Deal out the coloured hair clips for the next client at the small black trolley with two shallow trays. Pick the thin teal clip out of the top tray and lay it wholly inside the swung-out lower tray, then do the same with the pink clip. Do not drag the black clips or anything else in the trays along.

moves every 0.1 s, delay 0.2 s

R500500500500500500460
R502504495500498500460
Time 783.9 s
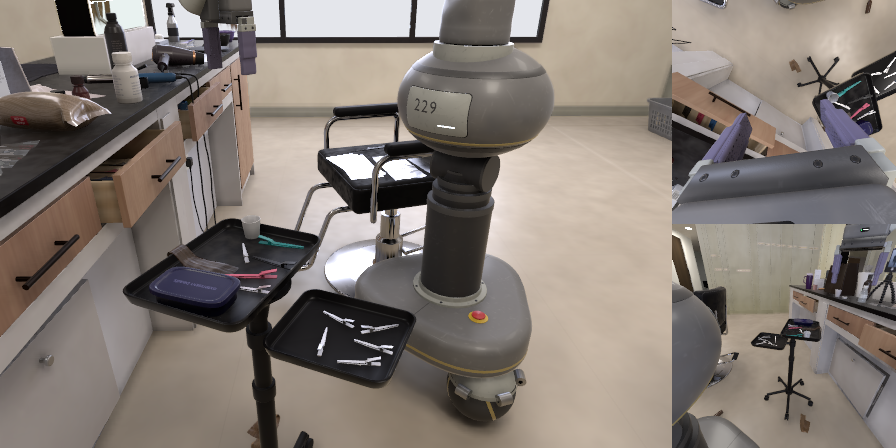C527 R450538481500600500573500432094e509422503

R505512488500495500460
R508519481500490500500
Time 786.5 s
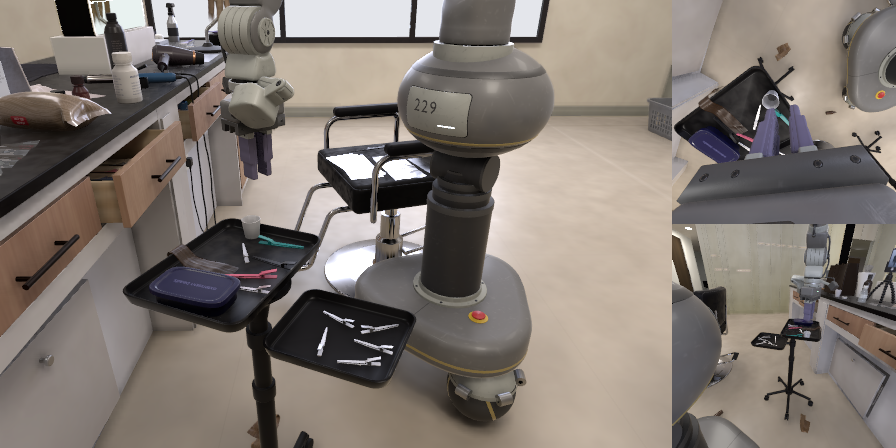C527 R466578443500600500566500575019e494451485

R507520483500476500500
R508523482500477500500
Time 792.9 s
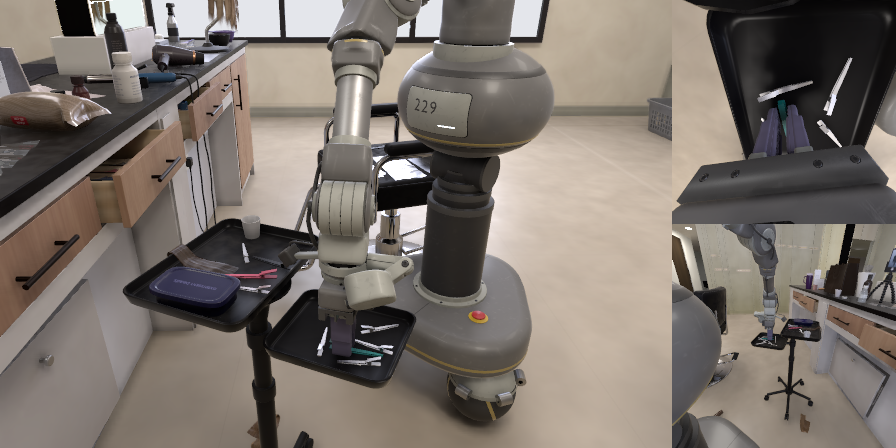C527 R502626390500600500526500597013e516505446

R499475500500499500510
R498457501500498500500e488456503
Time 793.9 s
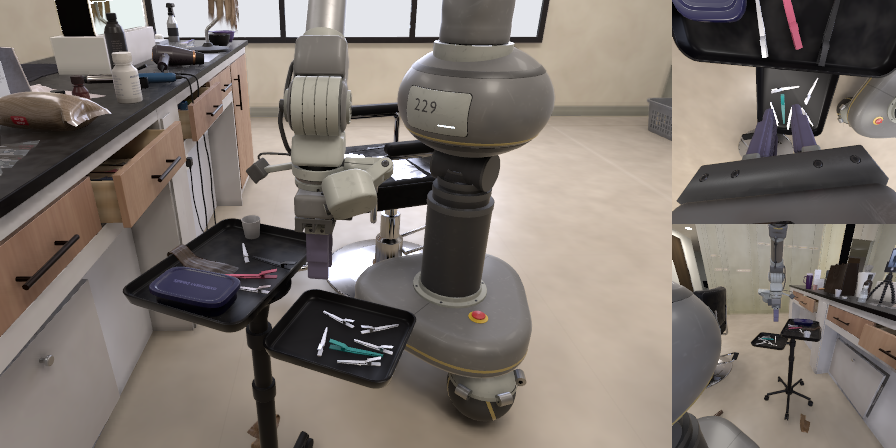C527 R489590396499600500510500599023e505473456

R454510523500492500500
R469520515500495500500
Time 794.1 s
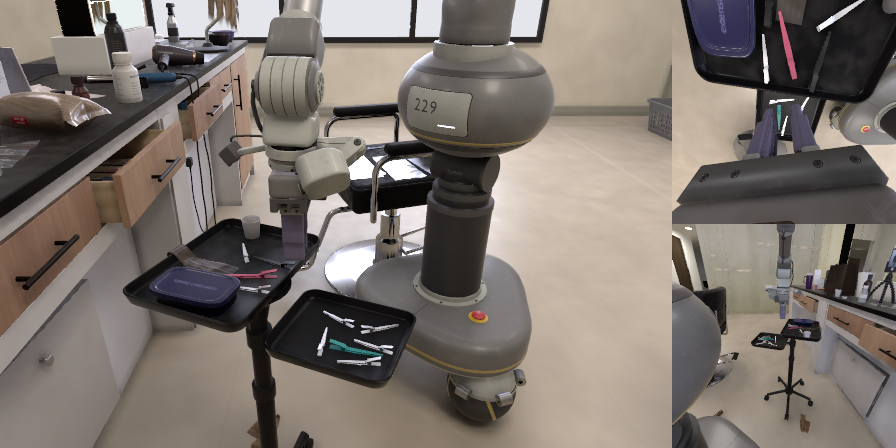C527 R480588401500600500504500600023e500473461

R483521508
R494515503
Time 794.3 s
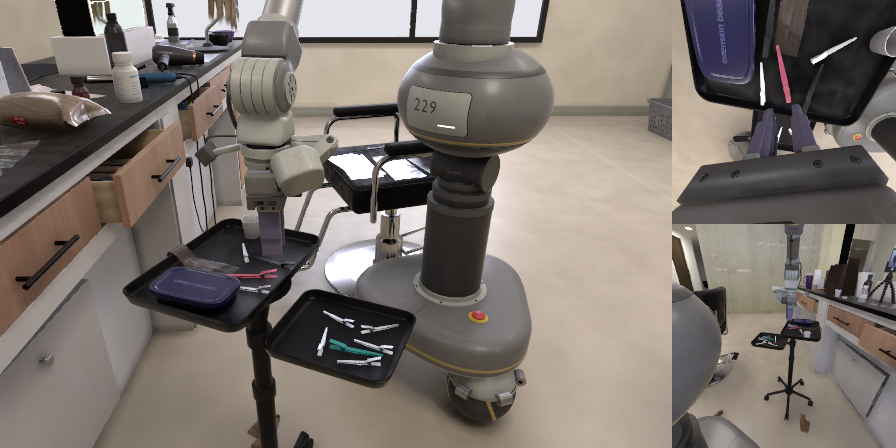C527 R473591404500600500500500600023e498478464

hold
hold
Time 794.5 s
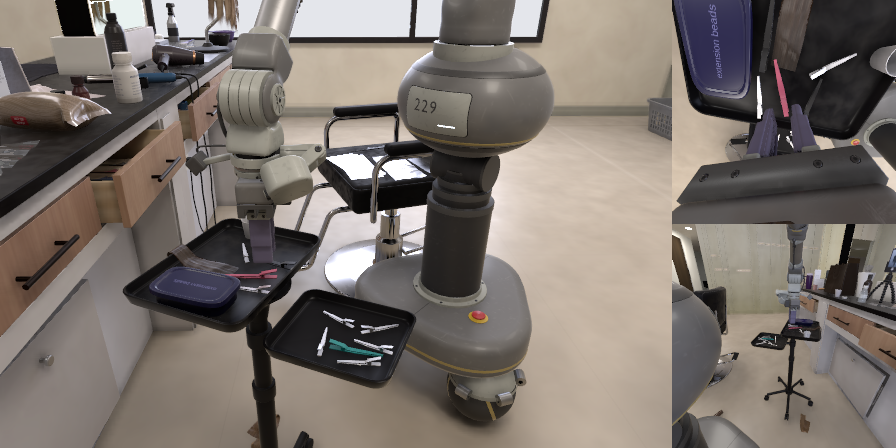C527 R472595404501600500499500600023e497481464

hold
R500506500
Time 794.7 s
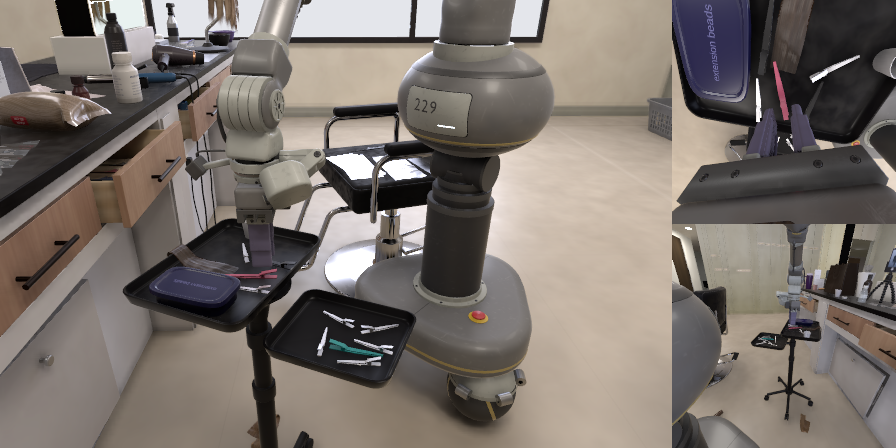C527 R472595404500600500499500600023e497481464

R500512500
R500517500
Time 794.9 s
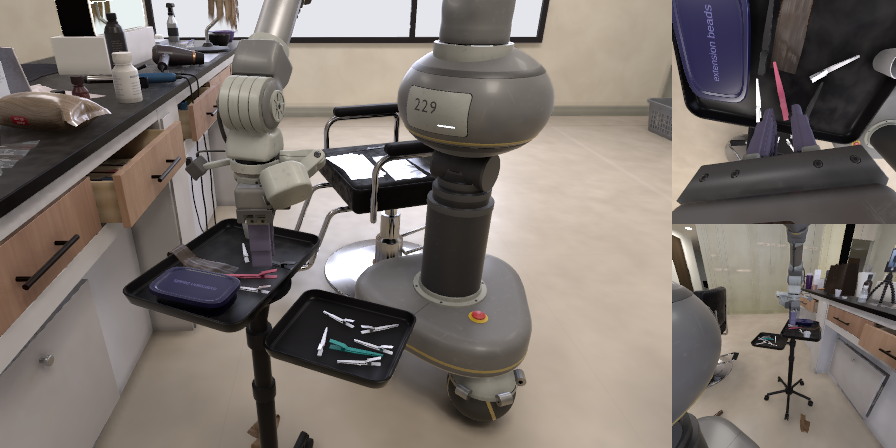C527 R472595404500600500499500600023e497482464

R501516500
R501514500
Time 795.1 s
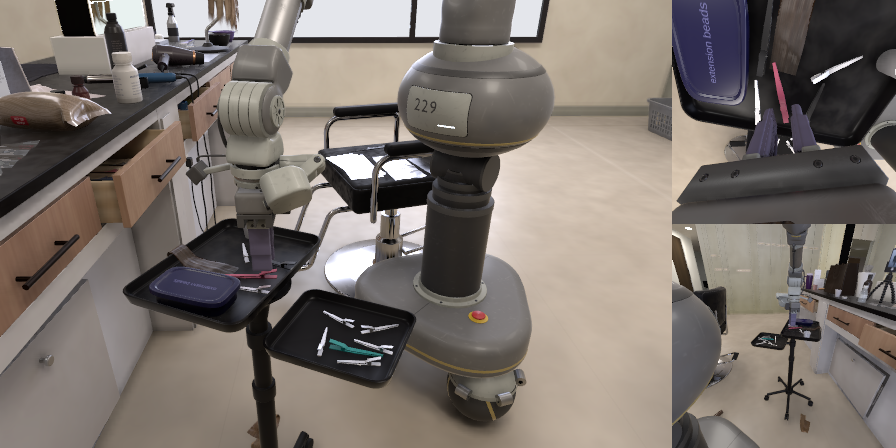C527 R472598404500600500499500600023e498484463

R500511500
hold
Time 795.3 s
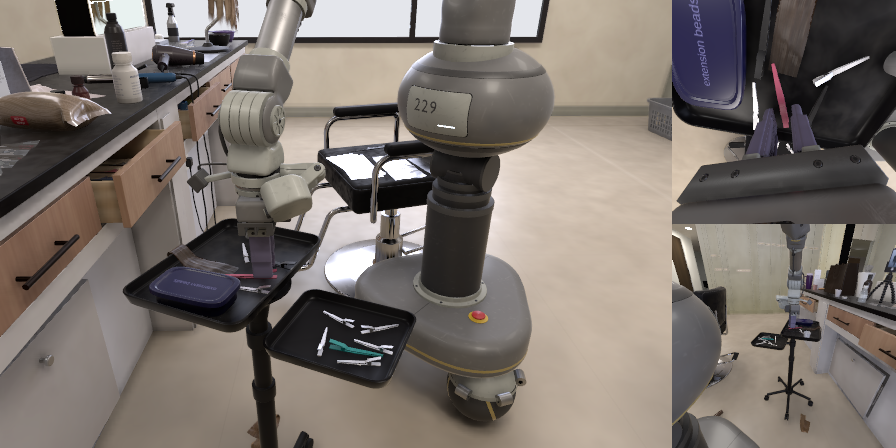C527 R472601404500600500499500600023e498487463

hold
R500500500
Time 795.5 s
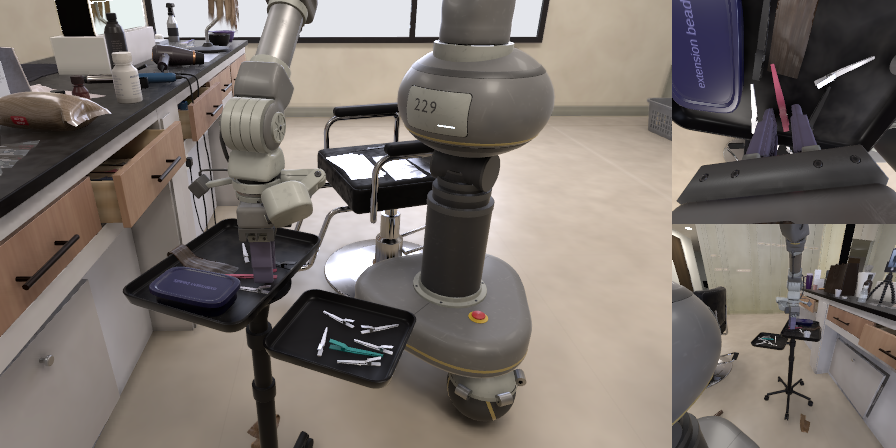C527 R472603404500600500499500600023e498488462

R500500500500499500484
hold
hold
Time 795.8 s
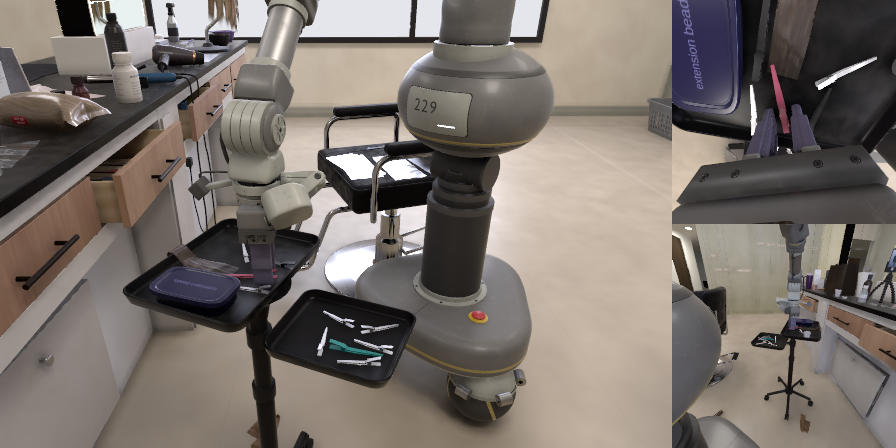C527 R472603404500600500499500600023e498488462

hold
hold
